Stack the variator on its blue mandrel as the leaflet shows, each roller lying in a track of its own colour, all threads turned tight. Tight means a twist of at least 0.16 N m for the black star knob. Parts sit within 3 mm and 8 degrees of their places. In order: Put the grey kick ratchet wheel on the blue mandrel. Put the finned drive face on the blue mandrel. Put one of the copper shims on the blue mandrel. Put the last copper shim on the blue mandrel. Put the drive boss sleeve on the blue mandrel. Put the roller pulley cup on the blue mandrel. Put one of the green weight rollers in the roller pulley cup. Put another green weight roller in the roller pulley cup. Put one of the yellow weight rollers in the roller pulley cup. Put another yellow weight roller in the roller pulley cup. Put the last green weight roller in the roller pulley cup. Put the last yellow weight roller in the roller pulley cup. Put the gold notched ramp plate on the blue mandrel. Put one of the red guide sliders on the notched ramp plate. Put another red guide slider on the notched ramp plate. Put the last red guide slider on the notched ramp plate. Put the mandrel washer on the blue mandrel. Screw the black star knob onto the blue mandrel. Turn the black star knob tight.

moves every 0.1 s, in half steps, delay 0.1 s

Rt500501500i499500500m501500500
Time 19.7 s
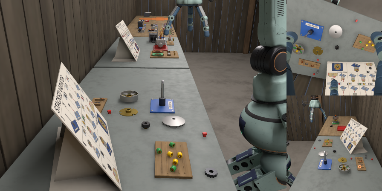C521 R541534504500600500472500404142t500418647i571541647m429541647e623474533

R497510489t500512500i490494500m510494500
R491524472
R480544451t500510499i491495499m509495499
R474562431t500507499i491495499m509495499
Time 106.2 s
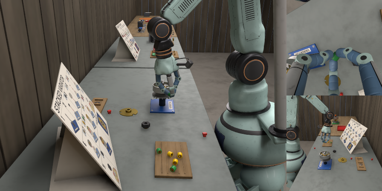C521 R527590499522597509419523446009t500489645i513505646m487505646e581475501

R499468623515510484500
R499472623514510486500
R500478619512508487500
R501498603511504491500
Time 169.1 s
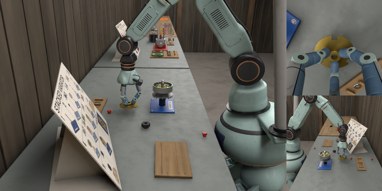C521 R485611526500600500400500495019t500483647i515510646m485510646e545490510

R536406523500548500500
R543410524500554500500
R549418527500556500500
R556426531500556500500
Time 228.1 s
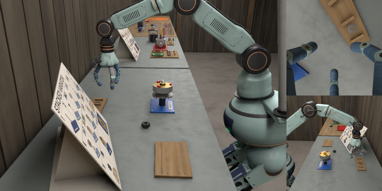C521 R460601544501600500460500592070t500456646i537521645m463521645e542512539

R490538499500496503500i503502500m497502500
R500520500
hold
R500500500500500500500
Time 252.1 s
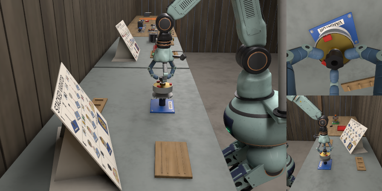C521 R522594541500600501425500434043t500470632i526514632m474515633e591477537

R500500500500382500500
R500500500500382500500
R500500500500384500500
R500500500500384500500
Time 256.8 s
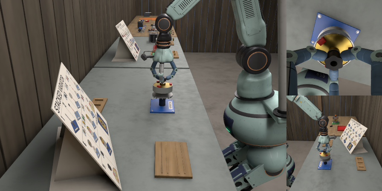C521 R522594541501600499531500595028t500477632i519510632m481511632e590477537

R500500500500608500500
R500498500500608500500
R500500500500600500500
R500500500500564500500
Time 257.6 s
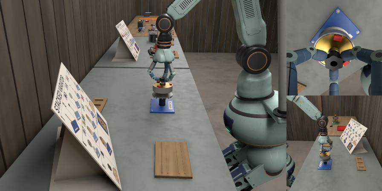C521 R522594541499600499599501516028t500477632i519510632m480511632e591477537

Rt500501500i499499500m501499500
Rt500499500i501500500m500501500
Rt500497500i503501500m498502500
Rt500495500i504502500m496503500
Rt500494500i506504500m495503500
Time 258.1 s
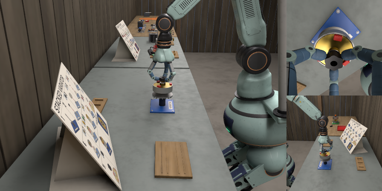C521 R522594541500600499599501516033t500475632i521511632m478512632e591477537

Rt500497500i504503500
Rm498501500
R500500500500494500500
R500500500500454500500
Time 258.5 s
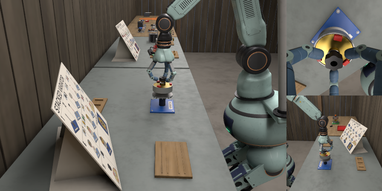C521 R522594541500600499599501516043t500471632i526514632m474514633e591477537

R500500500500414500500
R500500500500396500500
R500500500500392500500
R500500500500390500500
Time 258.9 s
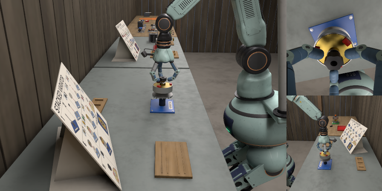C521 R522594541500600499570500572043t500471632i526514632m474514633e590477537

R500500500500392500500
R500500500500392500500
R500500500500392500500
R500500500500390500500
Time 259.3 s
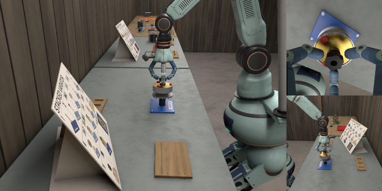C521 R522594541501600500495500600043t500471632i526514632m474514633e590477537

R500500500500390500500
R500500500500392500500
R500500500500392500500
R500500500499390499500
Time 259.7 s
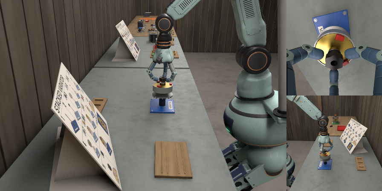C521 R522594541500600501423500563043t500471632i526514632m474514633e590477537

R500500500499392499500
R499500501500392500500
R500500500500392500500
R500500500500390500500
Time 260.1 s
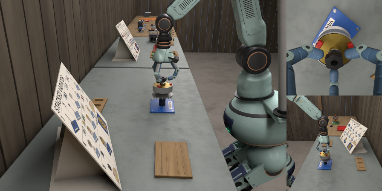C521 R522594541500600501401500486043t500471632i526514632m474514633e590477537

R500500500500392500500
R500500500500392500500
R500500500500392500500
R500500500500390500500
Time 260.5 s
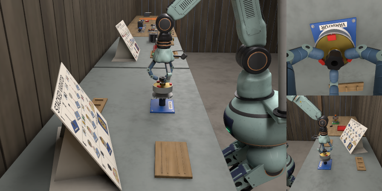C521 R522594541499600501452500412043t500471632i526514632m474514633e591477537

R500500500500392500500
R500500500500392500500
R500500500500392500500
R500500500500392500500
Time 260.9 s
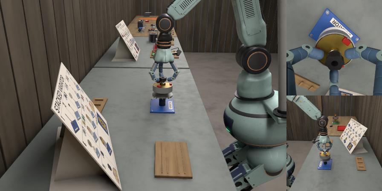C521 R522594541499600500521500402043t500471632i526514632m474514633e591477537

R500500500500390500500
R500500500500390500500
R500500500500400500500
R500500500500438500500
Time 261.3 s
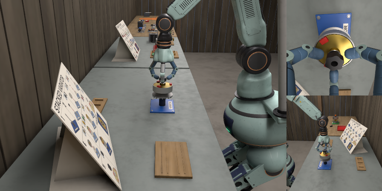C521 R522594541499600500586500449043t500471632i526514632m474514633e591477537

R500500500500478500500
hold
hold
Rt500506500i496498500m505498500
hold
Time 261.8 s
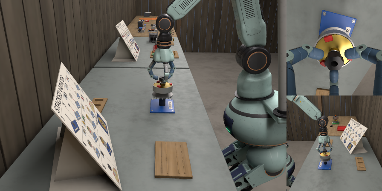C521 R522594541499600500594500465042t500471632i526514632m474514633e591477537

Ri496498500
Rt500503500i496498500m504498500
Ri496498500m504497500
Rt500497500i496498500m500499500
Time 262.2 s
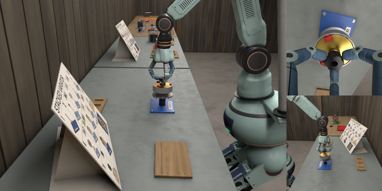C521 R522594541499600500594500465031t500477632i521512632m479512633e591477537

Rt500499500i499500500m501499499
Rt500502499i497498498m504498497
Rt500505498i494497496m508496496
Rm507496496
R500500500500524500500t500502499i495498497m505497497
R500500500500568500500
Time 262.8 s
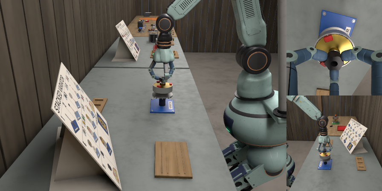C521 R522594540499600500593500463029t500477632i519511632m480511632e591477537

R499498501500598500500
R499498501500608500500m505497497
R500500500500608500500t500503499i494498497m506496497
R500500500500608500500t500503498m507495496
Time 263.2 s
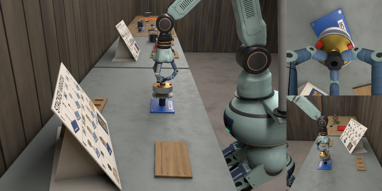C521 R522594540499600500545500411029t500477632i519511632m481512632e591477537

R499500501500608500500i493497496
R499500501500610500500
R500498500500610500500
R499498501500608500500
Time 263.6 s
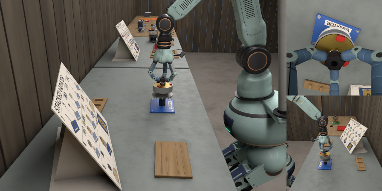C521 R522594540499600501465500406028t500478631i520510632m481511632e591477537

R499500501500608500500
R500500500500610500500
R501498501500610500500i493498497
R500498503500608500500
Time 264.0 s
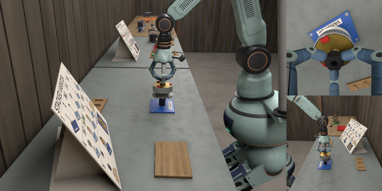C521 R522594540500600501408500461028t500477631i520510632m481511632e590477537

R499500501500608500500
R500500500500608500500
R501500501500608500500
R501500501500610500500
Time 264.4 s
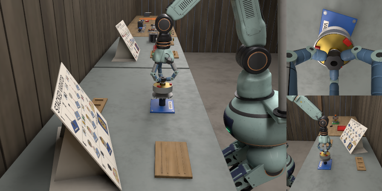C521 R522594541501600501414500550028t500477632i520510632m481511632e590477537

R500500500500610500500
R500500500500608500500
R500498500500608500500
R500500500500608500500
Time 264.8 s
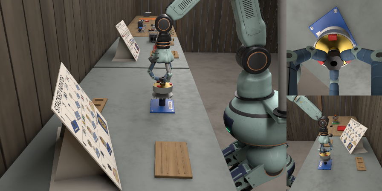C521 R522594541501600500469500595028t500477632i519510632m481511632e590478537

R500500500501608501500
R500498500501608501500
R500500500500608500500
R500500500500610500500
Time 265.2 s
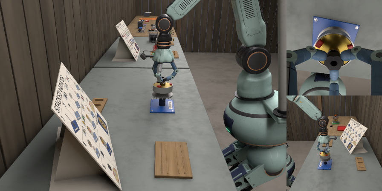C521 R522594541500600500548500588028t500477632i519510632m481511632e590477537

R500500500500610500500
R500500500500606500500
R499500501500584500500
R499500501500542500500
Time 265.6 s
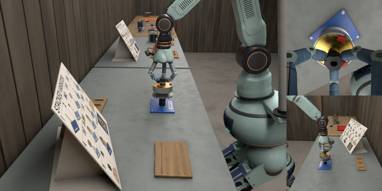C521 R522594541500600499598501521028t500477631i519510632m481511632e590477537

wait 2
Rt500503499i495499498m505497497
Rt500501499i498500499m502499499
Rt500499500i501500500m499500500
Rt500496500i503501500m498501500
R500500500t500495500i505502500m496502500
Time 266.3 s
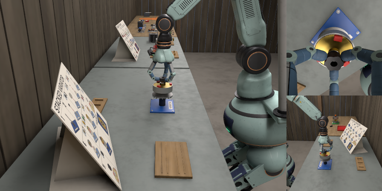C521 R522594541500600499599501517030t500477631i519511632m479511632e590477537

Rt500495501i506504500m495503500
Ri504503500
hold
R500500500500492500500m500501500
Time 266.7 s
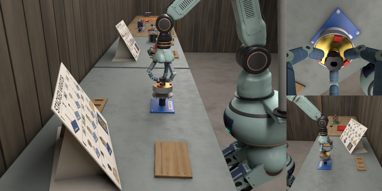C521 R522594541500600499599501517042t500471632i525514632m475514633e590477537

R500500500500454500500
R500500500500414500500
R500500500500396500500
R500500500500392500500
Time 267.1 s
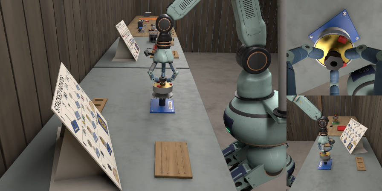C521 R522594541500600499587500548043t500470633i526514632m474515633e590477537

R500500500500392500500
R500500500500392500500
R500500500500392500500
R500500500500392500500
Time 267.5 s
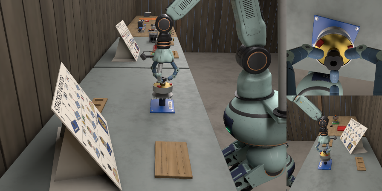C521 R522594541500600500524500597043t500470633i526514632m475515633e590477537

R500500500500392500500
R500500500500392500500
R500500500499390499500
R500500500499390499500
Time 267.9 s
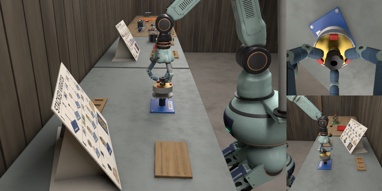C521 R522594541500600500445500584043t500470633i526514632m475515633e590477537

R500500500500392500500
R500500500500392500500
R500500500500392500500
R500500500500392500500
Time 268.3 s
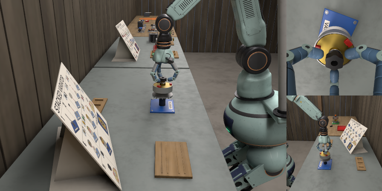C521 R522594541500600501401500516043t500470633i526514632m475515633e590477537

R500500500500392500500
R500500500500392500500
R500500500500392500500
R500500500500392500500
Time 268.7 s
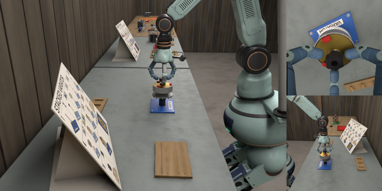C521 R522594541500600501421500439043t500470633i526514632m475515633e590477537

R500500500500392500500
R500500500500392500500
R500500500500392500500
R500500500500392500500
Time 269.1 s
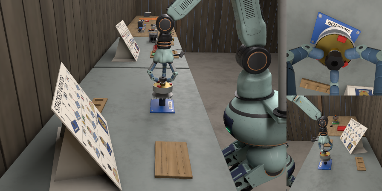C521 R522594541499600500491500400043t500470633i526514632m475515633e591477537

R500500500500392500500
R500500500500392500500
R500500500500392500500
R500500500500398500500
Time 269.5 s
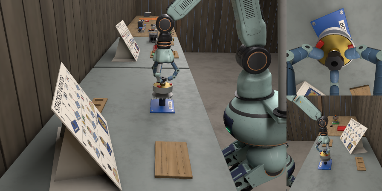C521 R522594541499600500567500426043t500470633i526514632m475515633e591477537

R500500500500436500500
hold
hold
R500500500500500500500
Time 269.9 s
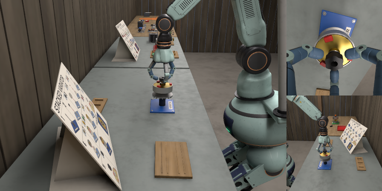C521 R522594541500600499594500466043t500470633i526514632m475515633e590477537

hold
Rt500506500i496498500m504497500
hold
Rt500505500m504497500
Rt500503500i496498500m504497500
Rt500502500i496498500m504498500
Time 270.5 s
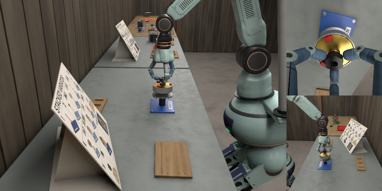C521 R522594541500600499594500466033t500476633i522513632m479512633e590477537

Rt500498500m501500500
Rt500499500i499500500m501499499
Rt500502498i497498498m504498497
Rt500504498i495497497m506497496
Rt500502499i497498498m505498498
R500498500500508500500t500502499i496498498m505497498
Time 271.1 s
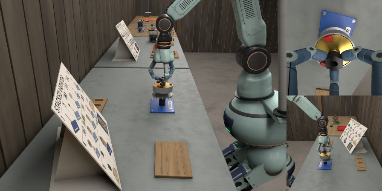C521 R522594540500600499594500466029t500477632i519511632m480511632e590477537

R500498500500546500500
R499500501500586500500m505497497
R499500501500604500500i495498498m506497497
R500500500500608500500t500503498i494498497m506496496
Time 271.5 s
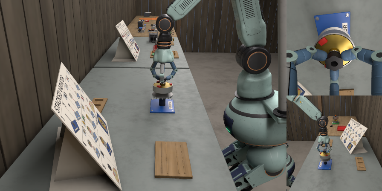C521 R522594540499600500571500429029t500477632i520511632m481512632e590477537

R500500500500610500500m507495496
R500500500500610500500i493497496
R500498500500610500500
R499498501500608500500t500503499
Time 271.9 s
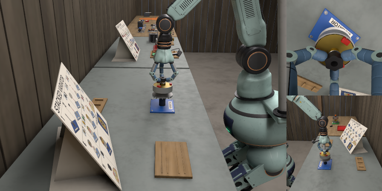C521 R522594540499600500496500400028t500477632i519511632m481511632e591477537

R499500501500608500500i493498497
R501500501500610500500
R501498501500608500500
R499500501500608500500
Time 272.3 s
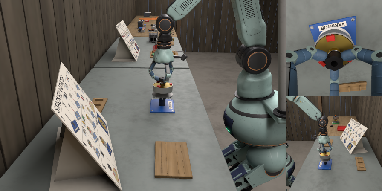C521 R522594540499600501424500435028t500478632i520511632m481511632e590477537

R499500501500608500500
R500498500500608500500
R500500500500608500500
R500500500500610500500
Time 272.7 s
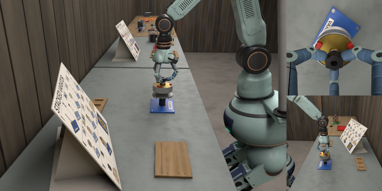C521 R522594540500600501401500512028t500477632i520511632m481511632e590477537

R500500500500610500500
R500500500500610500500
R500500500500608500500
R500500500500610500500
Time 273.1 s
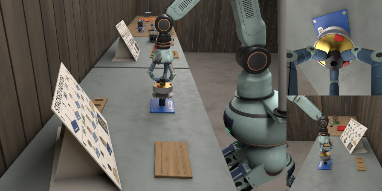C521 R522595540501600500441500581028t500477632i519510632m481511632e590478537

R500500500500610500500
R500500500501608501500
R500500500501608501500
R500500500500608500500
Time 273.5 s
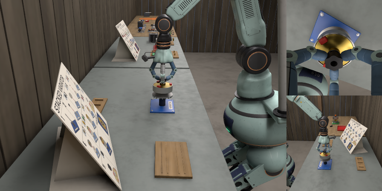C521 R522595540500600500520500598028t500477632i519510632m481511632e590477537

R499500501500608500500
R499500501500610500500
R500500500500610500500
R500500500500602500500
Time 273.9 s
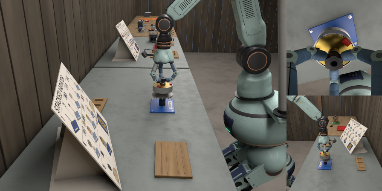C521 R522595541500600499585501552028t500477632i519511632m481511632e590477537

R500500500500562500500
R499500501500522500500
Ri495499498m506496497
Rt500502499m505496497
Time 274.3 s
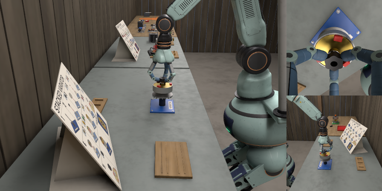C521 R522595541499600499599501516028t500477632i519511632m480511632e590477537

Ri496499499m504497498
Rt500501499i499499499m502499499
R500500500t500499500i501500500m500501500
Rt500497500i503501500m498502500
Rt500495501i504502500m496502500
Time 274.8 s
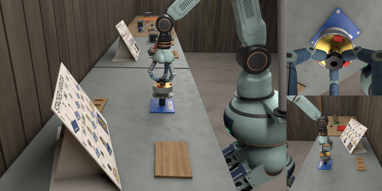C521 R522595541499600499599501516031t500476632i520511632m479512633e590477537

Rt500494500i506503500m495503500
Rt500496500i504503500
hold
R500500500500492500500
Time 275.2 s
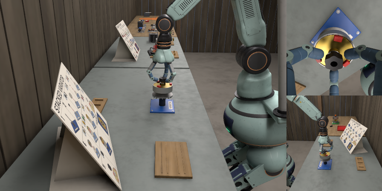C521 R522595541500600499599501516043t500470632i525515632m474514633e590477537

R500500500500452500500
R500500500500410500500
R500500500500392500500
R500500500500388500500
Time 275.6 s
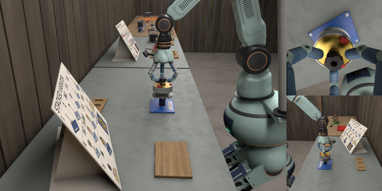C521 R522595541500600499582501558043t500470632i525515632m474515633e590477537

R500500500500386500500
R500500500500386500500
R500500500500386500500
R500500500500388500500
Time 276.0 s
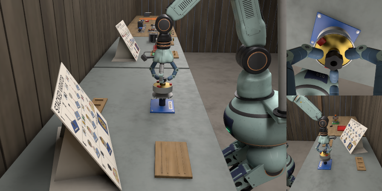C521 R522595541501600500509500600043t500470632i525515632m474515633e590477537

R500500500500388500500
R500500500500388500500
R500500500500388500500
R500500500499386499500
